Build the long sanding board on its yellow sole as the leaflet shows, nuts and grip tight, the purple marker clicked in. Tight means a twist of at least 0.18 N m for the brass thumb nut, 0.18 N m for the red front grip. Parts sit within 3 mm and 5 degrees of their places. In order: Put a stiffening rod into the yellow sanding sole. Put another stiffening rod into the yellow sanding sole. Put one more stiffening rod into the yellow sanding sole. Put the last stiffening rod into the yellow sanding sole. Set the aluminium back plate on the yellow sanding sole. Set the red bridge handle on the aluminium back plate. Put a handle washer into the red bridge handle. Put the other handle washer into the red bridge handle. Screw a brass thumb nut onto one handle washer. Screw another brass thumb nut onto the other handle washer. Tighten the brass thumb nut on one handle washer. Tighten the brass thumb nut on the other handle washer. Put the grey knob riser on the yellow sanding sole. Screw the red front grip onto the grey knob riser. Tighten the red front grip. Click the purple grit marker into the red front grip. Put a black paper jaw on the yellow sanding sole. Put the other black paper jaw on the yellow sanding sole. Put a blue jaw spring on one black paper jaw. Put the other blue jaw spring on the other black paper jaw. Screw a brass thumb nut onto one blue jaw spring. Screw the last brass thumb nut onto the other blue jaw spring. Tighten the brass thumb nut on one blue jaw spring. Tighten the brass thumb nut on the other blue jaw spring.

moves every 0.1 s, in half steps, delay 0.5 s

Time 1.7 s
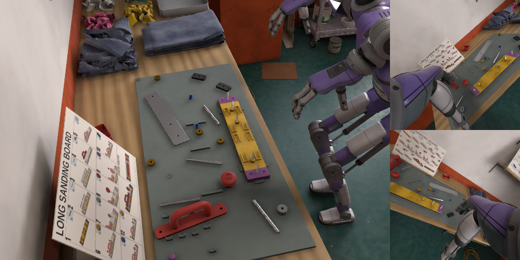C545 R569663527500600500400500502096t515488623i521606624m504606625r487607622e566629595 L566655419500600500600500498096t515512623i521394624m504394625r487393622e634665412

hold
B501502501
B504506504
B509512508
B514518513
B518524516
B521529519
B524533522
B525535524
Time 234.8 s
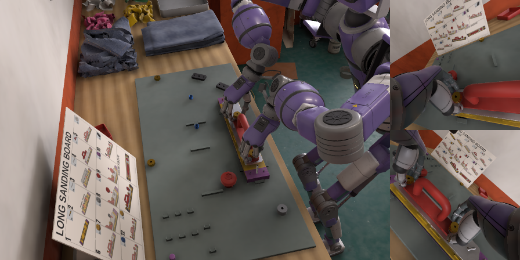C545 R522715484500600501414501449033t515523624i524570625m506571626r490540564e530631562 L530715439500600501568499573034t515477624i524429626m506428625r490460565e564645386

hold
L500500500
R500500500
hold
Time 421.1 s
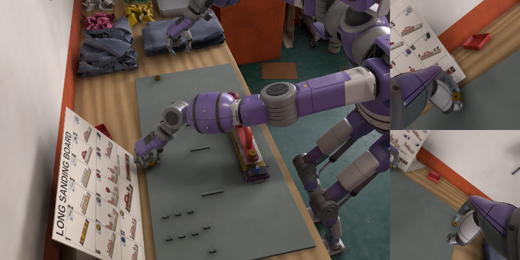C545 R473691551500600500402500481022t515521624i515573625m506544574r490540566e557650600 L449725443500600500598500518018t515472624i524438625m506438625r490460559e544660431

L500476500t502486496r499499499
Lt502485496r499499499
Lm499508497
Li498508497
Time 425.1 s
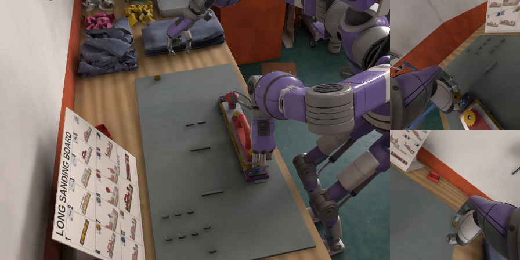C545 R472692551500600500402500481022t515521624i515573625m506544574r490540566e557650599 L532712427501600500503500600017t515470624i524438625m505438625r489457555e561632393

hold
Rt500496501i501504501m500500504
Rt500486502i502513502m499505523
Rt500475501i505524501m498528544
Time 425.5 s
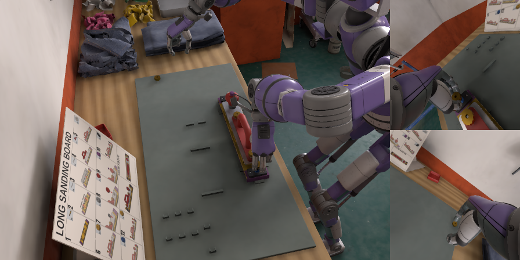C545 R472692551500600500402500481022t515521624i515573625m506544574r490540566e557650599 L532714427500600499503501600017t515470624i524438625m505438625r489457555e560634393

Rt500473498i505527498m498548544
Rt500479497i506518498m499550528
Ri505510497m503538509
Rm502521501
hold
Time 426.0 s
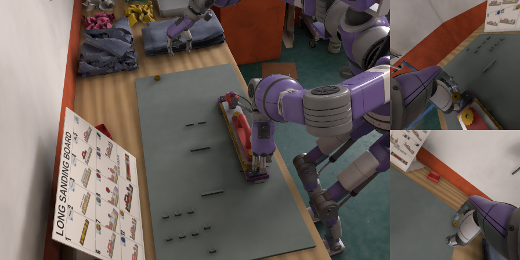C545 R472692551500600500402500481034t515513626i516581627m507544588r490540566e557650599 L532714427500600499503501600017t515470624i524439625m505438625r489457555e560634393

hold
hold
R484502506t500506502i500501500m500498500
R466504513500496500500t500512502i500495500m500492500
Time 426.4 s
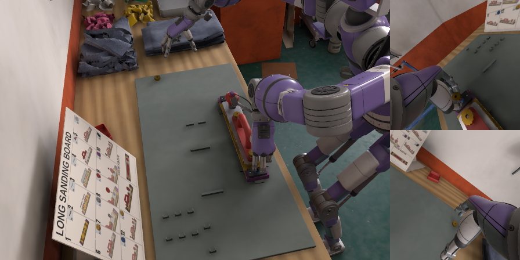C545 R472692551500600500402500481096t515489623i523603625m505600626r490540566e557650599 L532714427500600499503501600017t515470624i524439625m505438625r489457555e560634393

R442512517500486500500t500516501i500491500m500488500
R423522524500476500500i500490499m500488500
R415540527500468500500t500508499i500491499m500488500
R417554528499466502500t500509500i500490500m500488500
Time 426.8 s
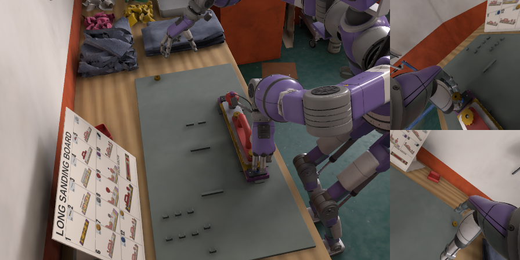C545 R472692551500600500402500481096t515488623i524602626m506606625r490540566e557650599 L532714427500600499503501600017t515470624i524438625m505438625r489457555e560634393

R433572522501470503500t500513500i500487500m500488500
R449582516501478503500t500513500i500487500m500488500
R471578511502486501500t500501500i500497500m500496500
R487560505t500503500i500499500m500497500
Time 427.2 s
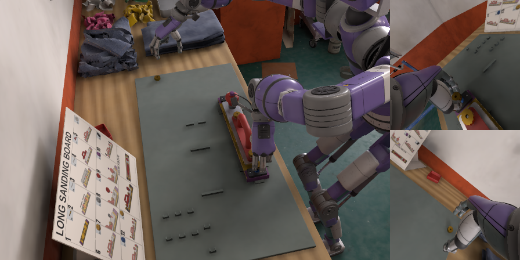C545 R459695555501600500405501469073t515504625i523592625m506593625r490540566e551652594 L532714427500600499503501600017t515470624i524439625m505438625r489457555e560634393

R497532501t500499500i500498500m500498500
R500510500t500504500i500495500m500495500
Rt500501500i500499500m500499500
Rt500506499i500498499m500498499 Lt502485496i498509497m501508497
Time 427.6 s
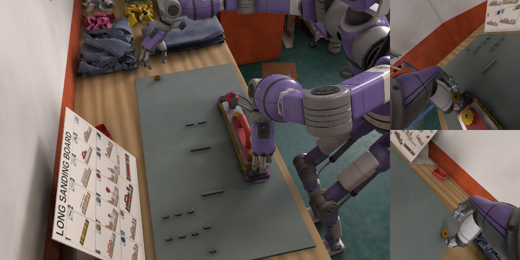C545 R446710559501600500413501451046t515517624i523577625m506579625r490540566e540658581 L532714427500600499503501600017t515470624i524439625m505438625r489457555e560634393

R500504500t500502500i500499500m500498500
R498518499t500503500i500498500
R498532499t501506499i500496500m500496500r500500498
R500538500t500501500i500499500m501500500r500500501
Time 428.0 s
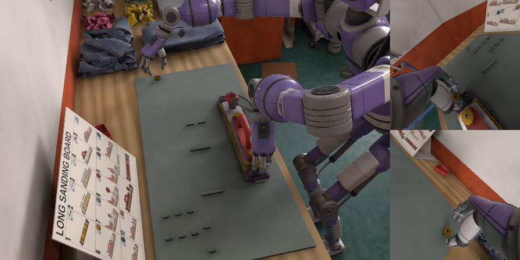C545 R445716559500600500414500450042t515518625i523575625m506575625r490540566e538662577 L532714427500600499503501600017t515470624i524439625m505438625r489457555e560634393

R499536502t500498500r500500501
R498526499m500501500
R500518500
Rt500499500e499498502
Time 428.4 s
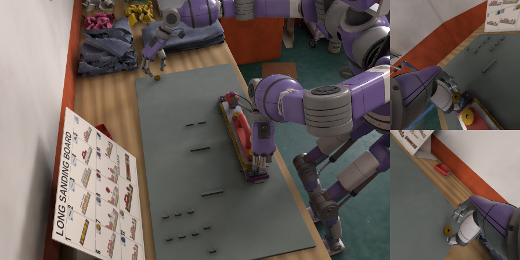C545 R445718559500600500414501450038t515521624i523574625m506573625r490540566e538663577 L532714427500600499503501600017t515471624i524439625m506438625r489457555e560634393

hold
hold
hold
Rt500505500i500496500m500496500
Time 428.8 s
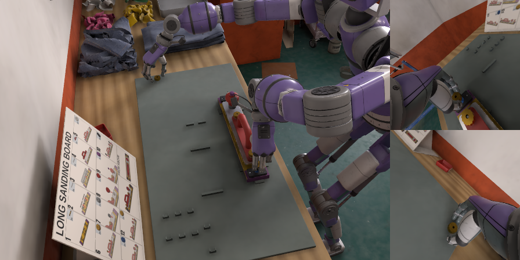C545 R445725559500600500414500450037t515521624i523573625m506573625r490540566e537666575 L532714427500600499503501600017t515471624i524439625m506438625r489457555e560634393

hold
Ri500496500m500496500
Rt500504500i500496500m500496500
Rt500503500i500496500m500496500
Rt500503500i500496500m500496500
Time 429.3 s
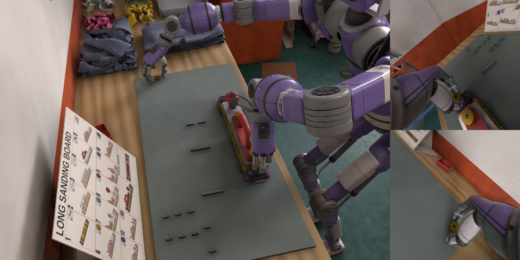C545 R445726559500600500414500450038t515520624i523573625m506573625r490540566e537665575 L532714427500600499503501600017t515471624i524439625m506438625r489457555e560634393

Rt500504500i500496500m500496500
Ri500496500m500496500
Rt500499500i500496500m500495500
Rt500503499i500499499m500499499
